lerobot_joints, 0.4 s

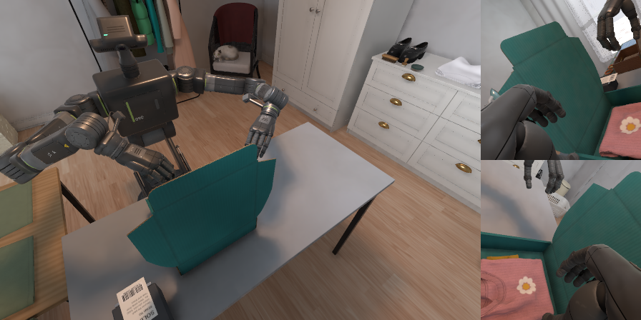R joints 103 39 -67 92 92 -73 2, 559 -94 260, 8 8 -99, 61 79 11, 52, tips 15 13 125, 21 80 126, 4 80 125, -12 81 122, -28 83 109. L joints 84 55 -55 85 118 -52 -33, 607 205 240, 23 -49 -84, -53 66 -53, 52, tips 15 -13 124, 21 -80 125, 4 -80 125, -13 -81 121, -28 -83 109. Torso joints 190. Base. Camera 1069 -138 782, -59 38 -71, 56 83 -1
{"right_j1.pos": 103.2, "right_j2.pos": 38.6, "right_j3.pos": -66.8, "right_j4.pos": 92.1, "right_j5.pos": 92.1, "right_j6.pos": -72.6, "right_j7.pos": 2.4, "right_grip.pos": 54, "right_thumb_x.pos": 15.1, "right_thumb_y.pos": 13.4, "right_thumb_z.pos": 124.8, "right_index_x.pos": 21.0, "right_index_y.pos": 80.2, "right_index_z.pos": 125.5, "right_middle_x.pos": 3.9, "right_middle_y.pos": 80.3, "right_middle_z.pos": 125.2, "right_ring_x.pos": -12.4, "right_ring_y.pos": 80.8, "right_ring_z.pos": 121.7, "right_little_x.pos": -27.7, "right_little_y.pos": 82.6, "right_little_z.pos": 109.0, "left_j1.pos": 84.2, "left_j2.pos": 54.7, "left_j3.pos": -55.5, "left_j4.pos": 84.8, "left_j5.pos": 117.9, "left_j6.pos": -52.3, "left_j7.pos": -32.5, "left_grip.pos": 54, "left_thumb_x.pos": 15.0, "left_thumb_y.pos": -13.3, "left_thumb_z.pos": 124.3, "left_index_x.pos": 21.1, "left_index_y.pos": -79.8, "left_index_z.pos": 125.3, "left_middle_x.pos": 3.8, "left_middle_y.pos": -80.4, "left_middle_z.pos": 125.3, "left_ring_x.pos": -12.8, "left_ring_y.pos": -81.3, "left_ring_z.pos": 121.5, "left_little_x.pos": -27.6, "left_little_y.pos": -82.9, "left_little_z.pos": 109.0, "t1.pos": 189.9, "forward.pos": 0.0, "left.pos": 0.0, "turn_left.pos": 0.0}

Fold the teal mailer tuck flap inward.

{"right_j1.pos": 109.4, "right_j2.pos": 35.6, "right_j3.pos": -69.1, "right_j4.pos": 89.1, "right_j5.pos": 86.5, "right_j6.pos": -72.7, "right_j7.pos": 14.8, "right_grip.pos": 54, "right_thumb_x.pos": 15.1, "right_thumb_y.pos": 13.8, "right_thumb_z.pos": 124.8, "right_index_x.pos": 21.0, "right_index_y.pos": 80.6, "right_index_z.pos": 125.5, "right_middle_x.pos": 4.2, "right_middle_y.pos": 80.6, "right_middle_z.pos": 125.2, "right_ring_x.pos": -12.4, "right_ring_y.pos": 80.6, "right_ring_z.pos": 121.7, "right_little_x.pos": -27.7, "right_little_y.pos": 82.7, "right_little_z.pos": 109.0, "left_j1.pos": 84.4, "left_j2.pos": 54.2, "left_j3.pos": -56.2, "left_j4.pos": 81.4, "left_j5.pos": 117.7, "left_j6.pos": -46.3, "left_j7.pos": -18.6, "left_grip.pos": 54, "left_thumb_x.pos": 15.2, "left_thumb_y.pos": -13.0, "left_thumb_z.pos": 124.3, "left_index_x.pos": 21.1, "left_index_y.pos": -79.7, "left_index_z.pos": 125.5, "left_middle_x.pos": 3.8, "left_middle_y.pos": -80.9, "left_middle_z.pos": 125.5, "left_ring_x.pos": -12.8, "left_ring_y.pos": -81.1, "left_ring_z.pos": 121.4, "left_little_x.pos": -27.7, "left_little_y.pos": -82.6, "left_little_z.pos": 109.7, "t1.pos": 189.3, "forward.pos": 0.1, "left.pos": 0.0, "turn_left.pos": 0.0}
